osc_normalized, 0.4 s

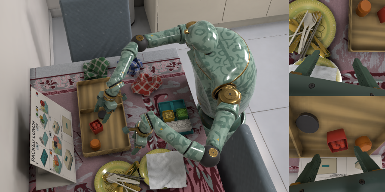R 727 40 101, 48 17 -86, -32 95 1, 75. L 608 284 156, 33 -9 -94, -28 -96 0, 76. Base. Camera 768 1131 1629, -15 -60 -79, -97 26 -1

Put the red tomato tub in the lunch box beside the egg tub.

[0.024, 0.010, -0.048, 0.000, 0.000, 0.000, -0.31, 0.000, 0.000, 0.000, 0.000, 0.000, 0.000, -0.38, 0.000, 0.000, 0.000]
